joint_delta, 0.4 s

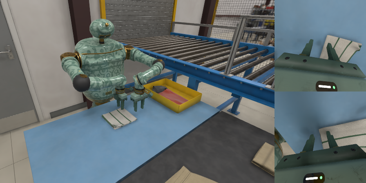R joints 96 12 -107 117 -130 92 -10, 339 -7 22, 0 -1 -100, 100 0 0, 41. L joints 92 18 -89 92 -133 107 41, 497 40 74, 0 0 -100, 1 -100 0, 47. Torso joints 263. Base. Camera 1167 -523 655, -69 56 -46, 62 78 3

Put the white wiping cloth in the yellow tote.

R519505508519499509507500 L479468505461498478503500 B500500500
